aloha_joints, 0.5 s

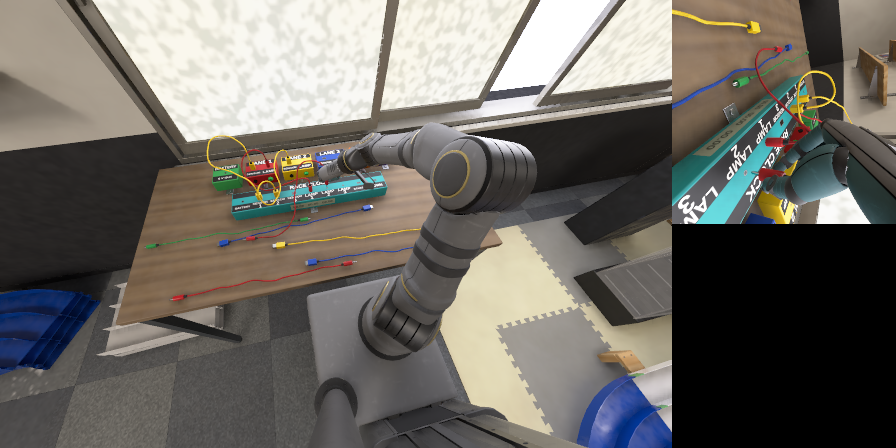R joints 46 22 44 114 47 36 -143, 508 64 88, 51 0 -86, 0 100 0, 2, tips 15 30 105, 13 50 106, 6 38 53. Torso joints 468. Base. Camera 7 144 626, 52 -11 -85, -21 -98 0
[0.796, 0.381, 0.765, 1.983, 0.815, 0.631, -2.487, 0.02, 0.015, 0.030, 0.105, 0.013, 0.050, 0.106, 0.006, 0.038, 0.053, 0.468, 0.000, 0.000, 0.000]

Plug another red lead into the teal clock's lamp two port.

[0.807, 0.378, 0.783, 2.011, 0.837, 0.583, -2.539, 0.00, 0.015, 0.038, 0.103, 0.014, 0.041, 0.103, 0.006, 0.038, 0.054, 0.468, 0.000, 0.000, 0.000]
